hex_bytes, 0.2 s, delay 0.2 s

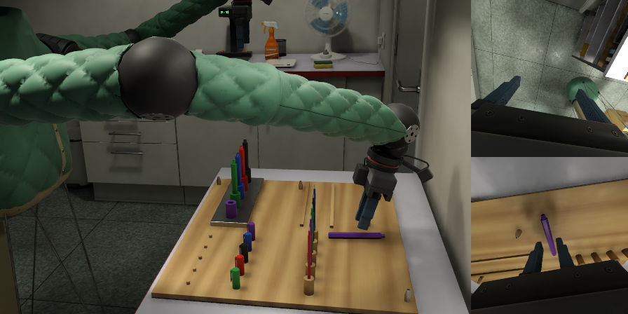R 244 499 988, -26 97 2, -9 0 -100, 27. L 18 235 1812, 0 100 0, -18 0 -98, 110. Base. Camera 555, -1 34 94, 100 4 0

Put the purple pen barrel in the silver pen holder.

8158028A1800800800C1B804800802800800800000800800800
